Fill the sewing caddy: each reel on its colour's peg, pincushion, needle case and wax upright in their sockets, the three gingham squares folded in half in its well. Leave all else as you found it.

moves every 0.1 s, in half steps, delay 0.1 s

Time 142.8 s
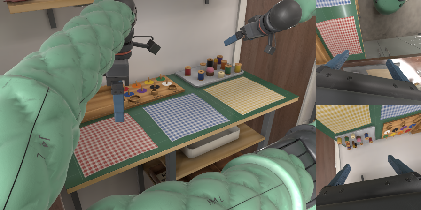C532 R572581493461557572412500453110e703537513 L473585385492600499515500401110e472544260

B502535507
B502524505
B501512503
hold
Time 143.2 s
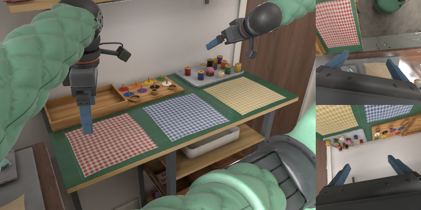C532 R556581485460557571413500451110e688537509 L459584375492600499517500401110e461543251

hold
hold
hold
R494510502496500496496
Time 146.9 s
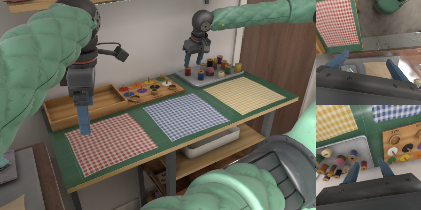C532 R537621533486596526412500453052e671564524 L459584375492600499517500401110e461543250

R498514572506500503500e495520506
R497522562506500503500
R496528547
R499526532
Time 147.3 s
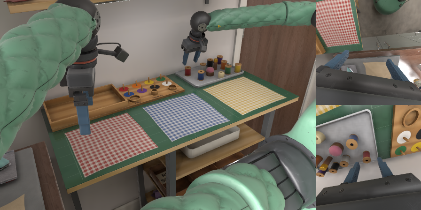C532 R536625549484594530412500453052e671567525 L459584375492600499517500401110e461544250

R499520518
R501508508
R502500502
hold
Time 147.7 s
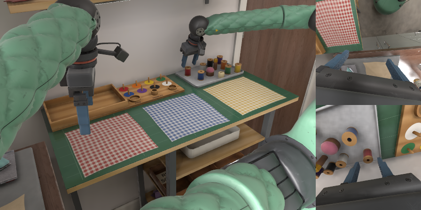C532 R535630554484594530412500453052e670570526 L459584375492600499517500401110e461544250

hold
R502504500
R500512504500498500497
R498522506
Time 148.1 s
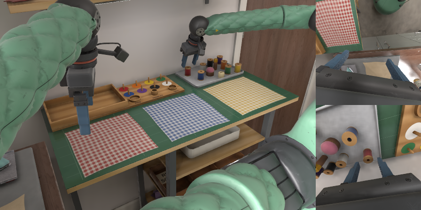C532 R535630554484594531412500453052e670570526 L459584375492600499517500401110e461544250

R498530506
R498530506
R500526506498500502497
R500516504
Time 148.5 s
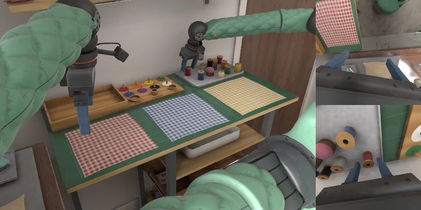C532 R534636556484594530412500452049e669573527 L459584375492600499517500401110e461544250

R502510502500500500500
R502504500
hold
R502498500
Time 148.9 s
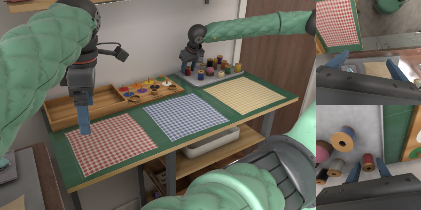C532 R534639556484594530412500452046e669575527 L459584375492600499517500401110e461544250

R502498500500500500496
hold
hold
R502496500500500500496
hold
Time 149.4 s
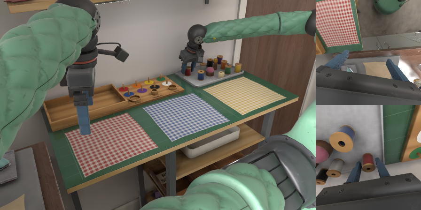C532 R534640557484594530412500452042e668575527 L459584375492600499517500401110e461544250

R504496498500500502496
R504498498
R504498500500500500496
hold
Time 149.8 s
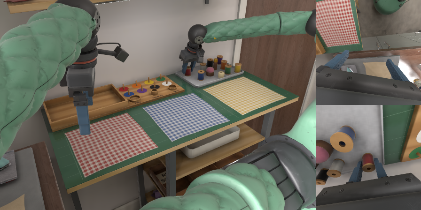C532 R534640556483594530412499452034e669575527 L459584375492600499517500401110e461544250

R502496500500500500496
hold
R502498498
Re490498501
hold
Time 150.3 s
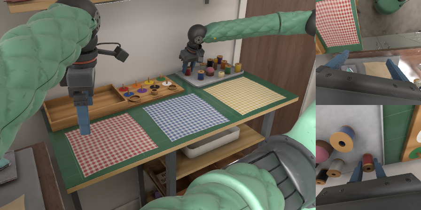C532 R534640557483594530412500452031e669575527 L459584375492600499517500401110e461544250

hold
hold
R504480500
R504462498
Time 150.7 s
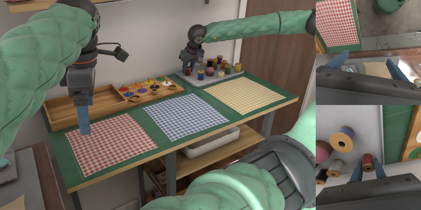C532 R534639556484594530412500452031e668575527 L459584375492600499517500401110e461544250

R502440494
R495426488
R474438480
R454466474e444480499
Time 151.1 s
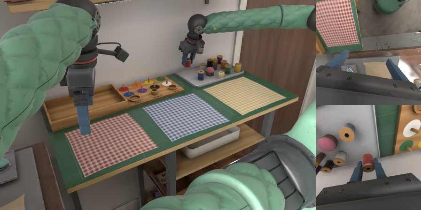C532 R533627555483594530412500452031e668570526 L459584375492600499517500401110e461544250

R437484469e428484500
R429494464e422492500
R426498460e416496499
R426498460
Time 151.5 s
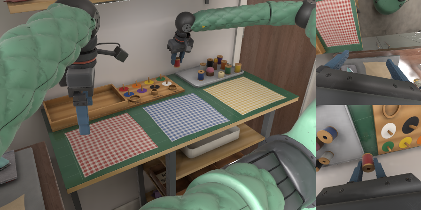C532 R518624548484594530412500452031e655566526 L459584375492600499517500401110e461543250

R424496458
R424496458
R422496458
R424496460
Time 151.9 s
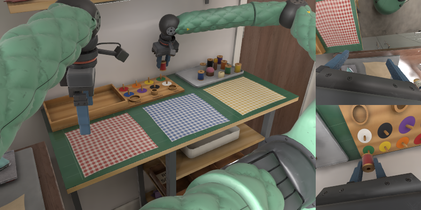C532 R501624539484594530412500452031e638565525 L459584375492600499517500401110e461543250

R424498460e412496481
R424498460e412500479
R426496460e414508479
R426496460e414508475
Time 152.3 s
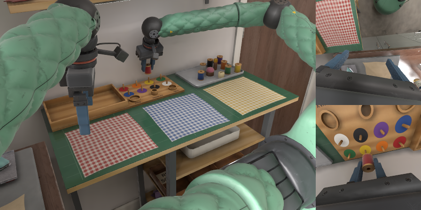C532 R483624531484594530412500452031e621564521 L459584375492600499517500401110e461543250

R426496460
R427498462
R433504467
R442508473
